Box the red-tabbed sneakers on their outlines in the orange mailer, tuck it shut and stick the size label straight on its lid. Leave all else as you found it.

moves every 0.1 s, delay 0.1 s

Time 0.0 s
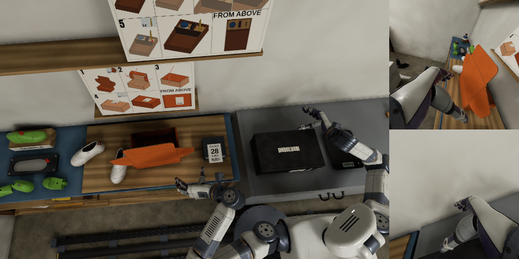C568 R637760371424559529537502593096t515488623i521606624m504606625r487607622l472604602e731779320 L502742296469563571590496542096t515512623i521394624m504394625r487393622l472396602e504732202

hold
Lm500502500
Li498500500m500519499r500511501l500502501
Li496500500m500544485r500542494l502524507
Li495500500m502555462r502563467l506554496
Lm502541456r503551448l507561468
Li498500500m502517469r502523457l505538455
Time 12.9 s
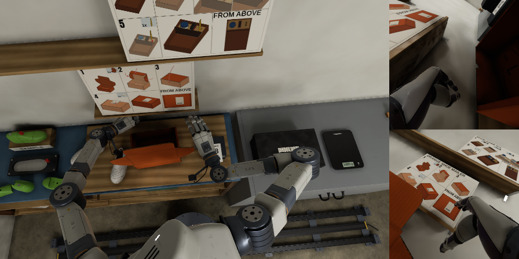C568 R502730341461553576476415547096t515488623i521606624m504606625r487607622l472604602e608710302 L427780372518581556419545461000t515463625i516444626m506456574r490460566l479461560e395714266

hold
L501514499499498501500
L501526498499496502500
L502528494499496502500
L501519491499497502500
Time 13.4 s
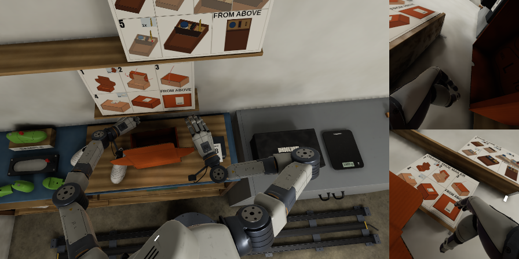C568 R502730341461553576476415547096t515488623i521606624m504606625r487607622l472604602e608710302 L427788371514582555420543457000t515463625i516443626m506456575r490460566l479461560e397718266

L499510486500496501500
L497504483500495501500
L496500481500494500500
L497500482500494500500
L497500483500495500500
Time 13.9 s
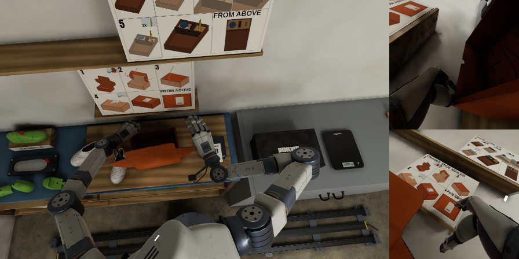C568 R502729341461553576476415547096t515488623i521606624m504606625r487607622l472604602e608710302 L426790363508582556424541450000t515463625i516443626m506456575r490460566l479461560e389719256

L498501485500495500500
L497500486500495500500
L498500487500495499500
L497498489500495500500
L498496493500496500500
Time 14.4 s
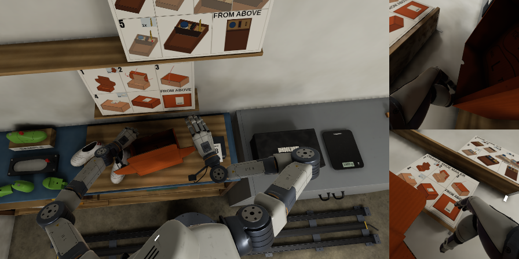C568 R502729341461553576476415547096t515488623i521606624m504606625r487607622l472604602e608710302 L425790356504583556428541444000t515463625i516443626m506456575r490460566l479461560e383721248

L497489500
L497484507501499499500
L496480512501494498500
L496482512501487496500
L494484508500479495500
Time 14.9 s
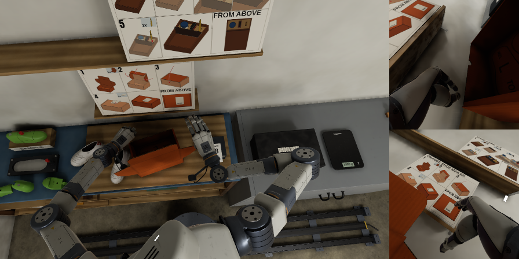C568 R502730341461553576476415547096t515488623i521606624m504606625r487607622l472604602e608710302 L423783358500582557434543438000t515463625i516443626m506456575r490460566l479461560e381718247

L490488501497474495500
L483490494492472496500e498507489
L478494487487474498500
L473498479481477500500
L470502471477481501500
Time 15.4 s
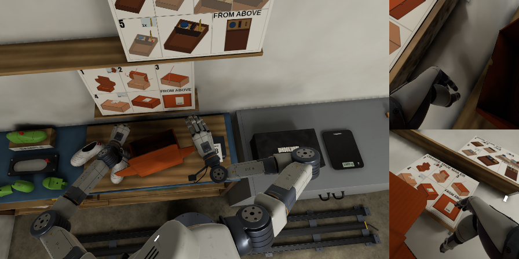C568 R502729341461553576476415547096t515488623i521606624m504606625r487607622l472604602e608710302 L415778355483589542471536411000t515463625i516443626m506456575r490460566l479461560e379718243

L471505465474485501500
L474508460473489500500
L485509459476495495500
L496508460481499490500
L505505472489501488500
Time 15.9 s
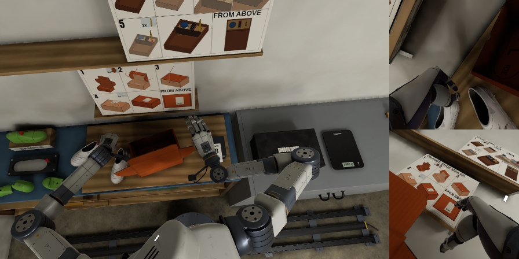C568 R502730341461553576476415547096t515488623i521606624m504606625r487607622l472604602e608710302 L403782334483598497490496401000t515463625i516443626m506456575r490460566l479461560e372707240

L509502485496501489500
L507500495499501493500
L502500499
hold
hold
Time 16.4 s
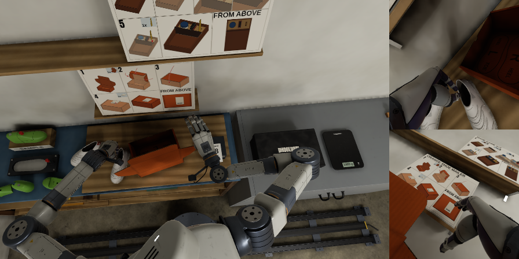C568 R502729341461553576476415547096t515488623i521606624m504606625r487607622l472604602e608710302 L406783328495599491488491401000t515463625i516443626m506456575r490460566l479461560e371706237

L500509500499500500500
L501518500498500500500
L501523500497500500500
L500522500e506507507
L500521500
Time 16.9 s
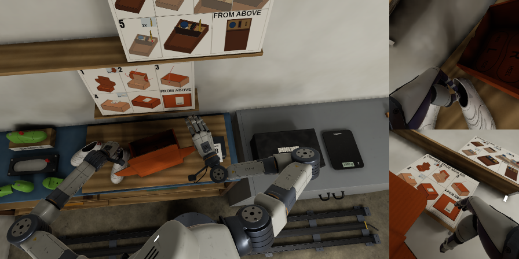C568 R502729341462553576476415547096t515488623i521606624m504606625r487607622l472604602e608710302 L407790328495599488488488402000t515463625i516443626m506456575r490460566l479461560e373710240

L500520500
L500518499
L500516499
L500509500
L500508499
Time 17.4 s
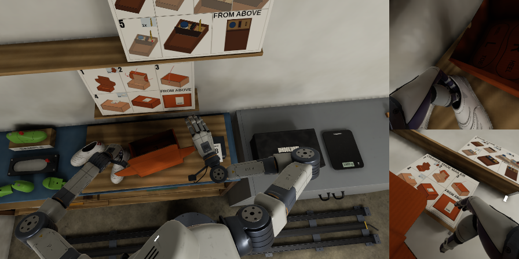C568 R502729341461553576477415547096t515488623i521606624m504606625r487607622l472604602e608710302 L407797328495599490488489401000t515463625i516444626m506457574r490460566l479461560e375713241

L499508499
hold
Lt500506500i499494500
Lt500518500i499483500
Lt500527500i499473500
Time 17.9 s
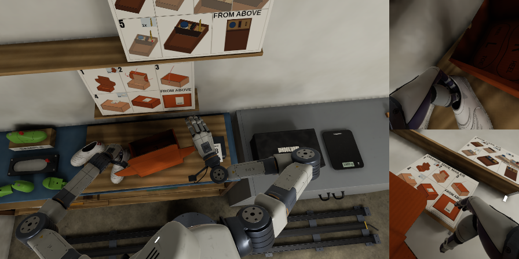C568 R502729341461553576477415547096t515488623i521606624m504606625r487607622l472604602e608710302 L407798328495599491488490401002t515466625i516441625m506457574r490460566l479461560e375713240

hold
Lt499514499i499479499
Lt498516499i499477499
Lt498519499i500473499
Lt497524499i499469498
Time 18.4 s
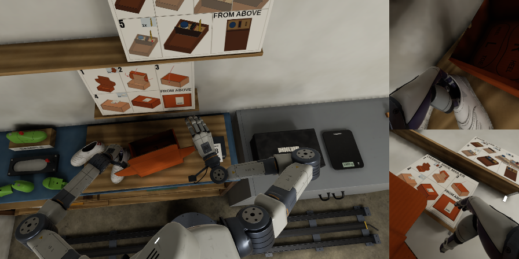C568 R502729341461553576477415547096t515488623i521606624m504606625r487607622l472604602e608710302 L407798328495599491488491401016t517475623i516433625m506456575r490460566l479461560e375713240

Lt497528499i500466497m500500499
Lt497532499i500463497
Lt496537498i499460495
Lt496540497i500458495m500501499
Lt496543496i500459494
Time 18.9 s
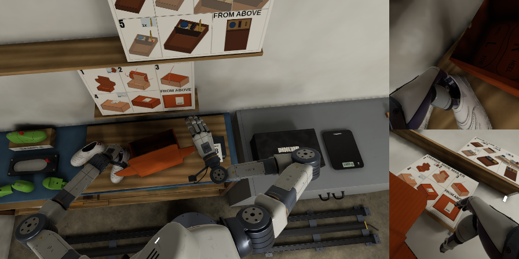C568 R502729341461553576477415547096t515488623i521606624m504606625r487607622l472604602e608710302 L407798328495599491488490401015t516473624i516431625m506456575r490460566l479461560e375713240

Lt497542495
Lt498540496
Lt499539496i501459494
Lt499537496i501458494
Lt500534496
Lt500532496
Lt500531497
Lt500531497
Lt500532498i501461493
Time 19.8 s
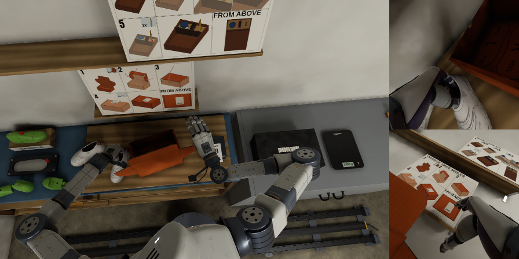C568 R502729341461553576476415547096t515488623i521606624m504606625r487607622l472604602e608710302 L406798328495599490488490401011t518468621i516427626m506457574r490460566l479461560e375713240

hold
hold
hold
Li500461494
hold
Lt500534500
Li500463493
hold
Lm500500501
hold
hold
hold
Li499462494
hold
hold
hold
hold
Lm500500499
Lt499534499
hold
Li499462493
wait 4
Li500460494m500500501
hold
hold
Li500461493
Lm499499500
Li500462493
hold
hold
hold
L501506501
L501500501i500463493m501500500
L501493501
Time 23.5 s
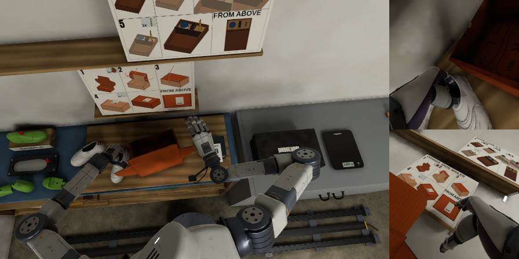C568 R502729341461553576476415547096t515488623i521606624m504606625r487607622l472604602e608710302 L407797328495599490488489401010t518467620i516427626m506456574r490460566l479461560e375713240

L500486501
L500481500
L500482499
L501486499i499462494
L500493500
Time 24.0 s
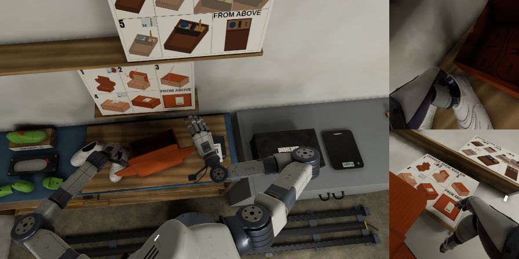C568 R502729341461553576476415547096t515488623i521606624m504606625r487607622l472604602e608710302 L407790328495599489488488401010t519466620i516427626m506456574r490460566l479461560e373710239

hold
Li499464493
L500499500
hold
hold
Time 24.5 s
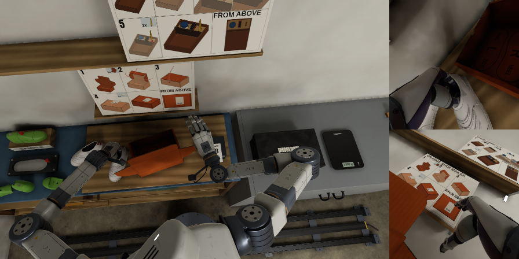C568 R502729341461553576476415547096t515488623i521606624m504606625r487607622l472604602e608710302 L407790328495599488488488401010t519466620i516425626m506456574r490460566l479461560e373709239

Li499465493m499501500
hold
R500500500
hold
hold
Lm501499500
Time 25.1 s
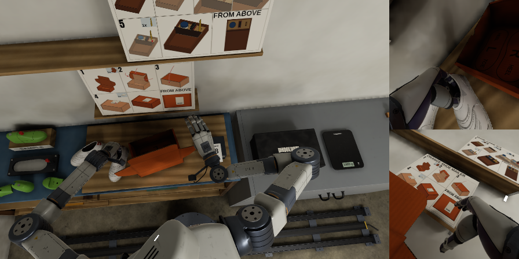C568 R502729341461553576476415547096t515488623i521606624m504606625r487607622l472604602e608710302 L407790328495599489488488401010t519465620i516425626m506456574r490460566l479461560e373709239

Li499463494
hold
hold
hold
Li499465493
Lm499501500
Li499466493
hold
hold
hold
Lm500499500
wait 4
Lm501500500
hold
hold
Lm500500501
hold
hold
hold
Lm500500499
Li499464494
Lm499500499
Li499464493
hold
Li500466493
Lm500500501
hold
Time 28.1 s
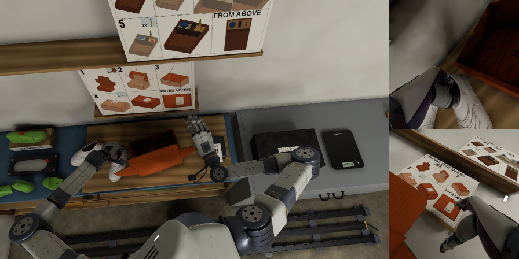C568 R502729341461553576476415547096t515488623i521606624m504606625r487607622l472604602e608710302 L407790328495599489488488401010t519465620i516425626m507457574r490460566l479461560e373709239

hold
hold
hold
Lm501500500
Li499465494
hold
Li499465493
Li499465493
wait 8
Li499463494
L500494500499502501500i499463493
L501481499497505502500e496486503
L504467500495509502500e495478506
L508457504494513501500i499465493e497475511
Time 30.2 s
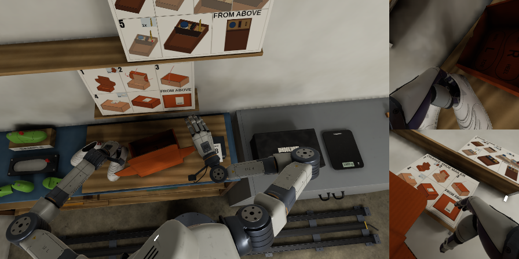C568 R502729341461553576476415547096t515488623i521606624m504606625r487607622l472604602e608710302 L407783328492599486482484403009t519465620i516424626m507457574r490460566l479461560e371705241

L517456511493517500500
L528464520494520498500
L537476525496522496500
L544487526499524495500
L547495523502524495500
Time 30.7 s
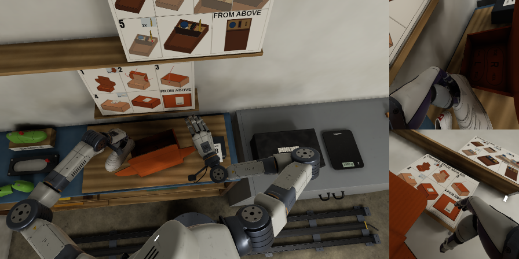C568 R502730341462553576476415548096t515488623i521606624m504606625r487607622l472604602e608710302 L424767338490598482444480420010t519465620i515424626m507457574r490460566l479461560e378699254

L549502518504524495500i499466493
L550505514505523495500e525510524
L552506510505524496500
L551506507506524497500
L548506504506523498500
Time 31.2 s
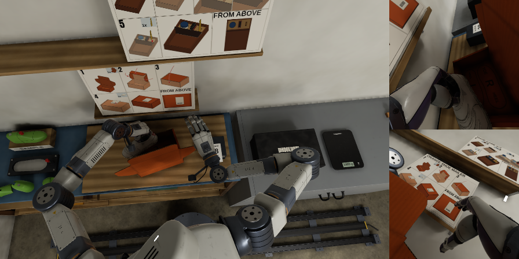C568 R502729341462553576476415547096t515488623i521606624m504606625r487607622l472604602e608710302 L450770345492600495414491449009t519465620i515425626m507457574r490460566l479461560e391705267

L539505502506519499500
L527503500504513499500i499464494
L515501499502507499500
L506500499501503500500
Li500466493
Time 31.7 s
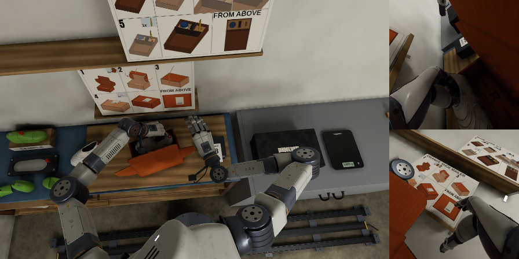C568 R502729341461553576476415547096t515488623i521606624m504606625r487607622l472604602e608710302 L461771346493600502407494464010t519464620i515422627m507457574r490460566l479461560e398709271

Li500467493
Li500468493
hold
hold
hold
hold
hold
hold
hold
hold
hold
hold
hold
hold
hold
Li499467494
hold
hold
hold
hold
hold
hold
hold
hold
hold
hold
hold
hold
hold
hold
hold
hold
hold
hold
hold
hold
Li500467494
hold
hold
hold
hold
hold
hold
Li499468494
hold
hold
Li499467494
hold
hold
hold
hold
hold
Li499466494
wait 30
Li500467494
hold
hold
hold
hold
hold
Li499467494
hold
hold
hold
hold
hold
hold
hold
hold
hold
hold
hold
hold
hold
hold
hold
hold
hold
hold
hold
hold
hold
hold
Li499468494
hold
hold
Li499467494
hold
hold
hold
hold
hold
hold
Li499466494
hold
hold
L500511501500499501500
L500523502499499503500e508505503
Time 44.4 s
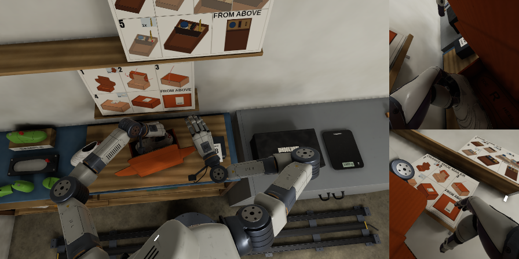C568 R502729341461553576476415547096t515488623i521606624m504606625r487607622l472604602e608710302 L461774346492600501407493464009t519465620i515424626m507457574r490460566l479461560e398709271

L500530502e511509503
L499530503e511512501
L499532502e511515499
L499531501
L500526501
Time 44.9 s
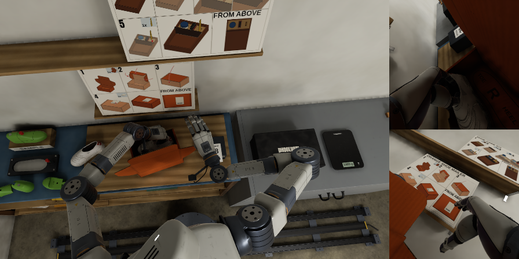C568 R502729341461553576476415547096t515488623i521606624m504606625r487607622l472604602e608710302 L460790347490600500407491464009t519465620i515424626m507457574r490460566l479461560e404716272

L500521501
L501516500
L500511500
hold
L500501500
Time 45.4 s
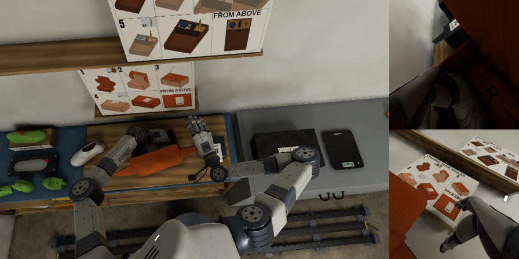C568 R502729341461553576476415547096t515488623i521606624m504606625r487607622l472604602e608710302 L460796347490600501407491464009t519465620i515424626m507457574r490460566l479461560e408720272

hold
L500501500
Ll500500499
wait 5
Lt497524504i499499500
Lt496522504i499504499
Lt497518503i500506499
Lt498502501i500505500
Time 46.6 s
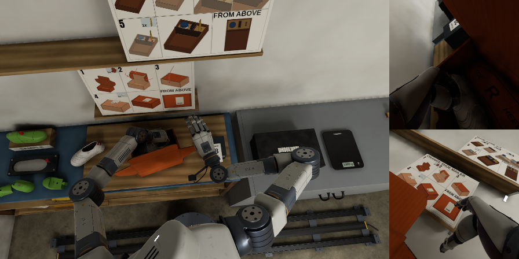C568 R502729341461553576476415547096t515488623i521606624m504606625r487607622l472604602e608710302 L460796347490599501407491464016t516475624i515432625m507457574r490460566l479461559e408720272

Lt499497501
Lt500495500i500503500
Lt500494500i500505500
Lt500495500i500505500
Lt499496500i500504500
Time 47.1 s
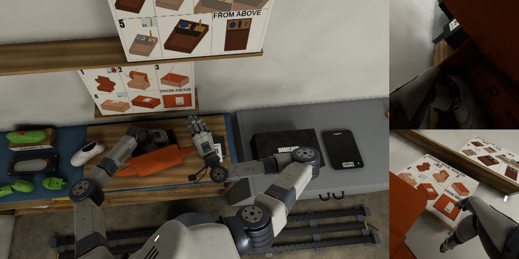C568 R502729341461553576476415547096t515488623i521606624m504606625r487607622l472604602e608710302 L460796347490599501407491464010t515472624i515437625m507457574r490460566l479461559e408720272

Lt500496500i501505500
Lt500495500i501505500
Lt500495500
Lt500495500
Lt501487496i502513495m499500498r500500499
